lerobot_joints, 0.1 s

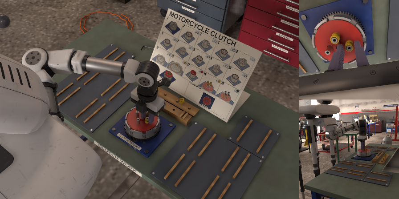R joints -63 103 77 129 72 92 112, 599 -24 86, 0 0 -100, 0 -100 0, 24. Torso joints 574. Base. Camera 34 -474 1026, 51 40 -76, 62 -79 0
{"j1.pos": -62.7, "j2.pos": 102.8, "j3.pos": 76.8, "j4.pos": 128.5, "j5.pos": 71.9, "j6.pos": 92.2, "j7.pos": 112.1, "grip.pos": 22, "t1.pos": 573.6, "forward.pos": 0.0, "left.pos": 0.0, "turn_left.pos": 0.0}

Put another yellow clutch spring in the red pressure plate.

{"j1.pos": -62.5, "j2.pos": 104.0, "j3.pos": 74.3, "j4.pos": 126.9, "j5.pos": 69.5, "j6.pos": 93.8, "j7.pos": 112.7, "grip.pos": 22, "t1.pos": 573.7, "forward.pos": 0.0, "left.pos": -0.1, "turn_left.pos": 0.0}
